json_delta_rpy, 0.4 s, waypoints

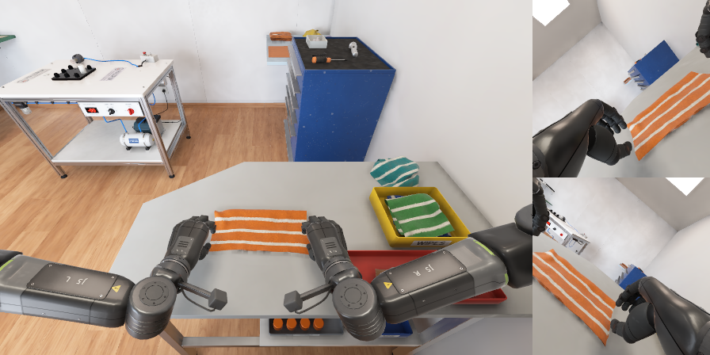R 428 -105 62, 56 7 -82, 81 14 57, 23, tips 15 28 124, 21 66 126, 4 66 125, -13 66 122, -27 68 109. L 430 144 62, 56 -6 -83, -82 13 -56, 23, tips 15 -28 125, 21 -66 125, 4 -66 125, -12 -66 122, -27 -69 109. Base. Head 0 40. Camera 103 0 574, 73 0 -68, 0 -100 0

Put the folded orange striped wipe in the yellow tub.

{"right": {"position": {"x": 20.2, "y": 21.9, "z": 31.0}, "rotation": {"roll": -0.8, "pitch": 13.0, "yaw": 22.8}, "grip": 0.41, "thumb": {"thumb_x": 0.0, "thumb_y": -7.8, "thumb_z": 0.0}, "index": {"index_x": 0.0, "index_y": 9.0, "index_z": 0.0}, "middle": {"middle_x": 0.0, "middle_y": 7.6, "middle_z": 0.0}, "ring": {"ring_x": 0.0, "ring_y": 7.6, "ring_z": 0.0}, "little": {"little_x": 0.0, "little_y": 9.0, "little_z": 0.0}}, "left": {"position": {"x": 7.5, "y": 28.2, "z": 33.1}, "rotation": {"roll": -7.5, "pitch": 9.1, "yaw": -4.5}, "grip": 0.37, "thumb": {"thumb_x": 0.0, "thumb_y": 6.5, "thumb_z": 0.0}, "index": {"index_x": 0.0, "index_y": -6.7, "index_z": 0.0}, "middle": {"middle_x": 0.0, "middle_y": -6.4, "middle_z": 0.0}, "ring": {"ring_x": 0.0, "ring_y": -6.4, "ring_z": 0.0}, "little": {"little_x": 0.0, "little_y": -6.6, "little_z": 0.0}}, "base": {"forward": -0.1, "left": 0.0, "turn_left": 0.0}}
